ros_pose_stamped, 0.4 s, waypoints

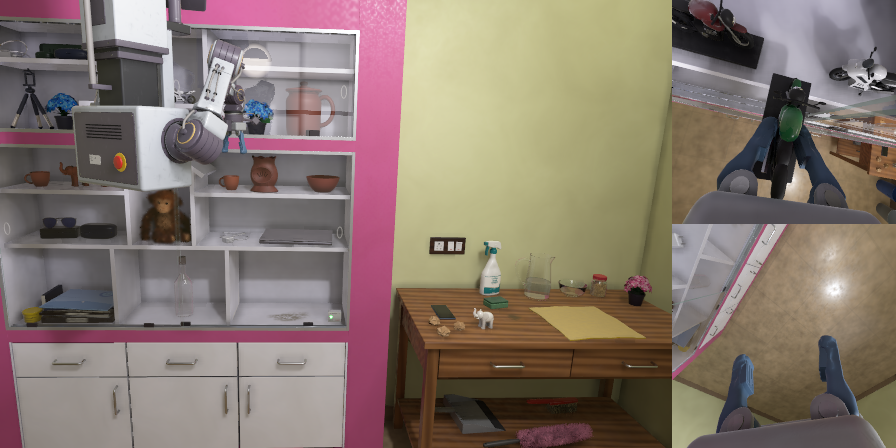R 367 -16 704, 0 0 -100, 0 -100 0, 72. L 368 454 919, 47 33 -82, 58 -82 0, 15. Base. Camera -778 -1157 790, 83 52 -21, 54 -84 3
right_pose: {position: {x: 0.3672, y: -0.0160, z: 0.7035}, orientation: {x: -1.000, y: 0.000, z: 0.000, w: 0.000}}
right_gripper: {position: 0.0720}
left_pose: {position: {x: 0.3682, y: 0.4539, z: 0.9189}, orientation: {x: -0.908, y: -0.289, z: -0.289, w: 0.090}}
left_gripper: {position: 0.0153}
base: {forward: 0.0000, left: 0.0000, turn_left: 0.000}

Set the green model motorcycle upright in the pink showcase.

right_pose: {position: {x: 0.3676, y: -0.0158, z: 0.7038}, orientation: {x: -1.000, y: 0.000, z: 0.000, w: 0.000}}
left_pose: {position: {x: 0.3684, y: 0.4538, z: 0.9194}, orientation: {x: -0.908, y: -0.289, z: -0.289, w: 0.090}}
left_gripper: {position: 0.0000}
base: {forward: 0.0449, left: 0.0325, turn_left: 0.000}
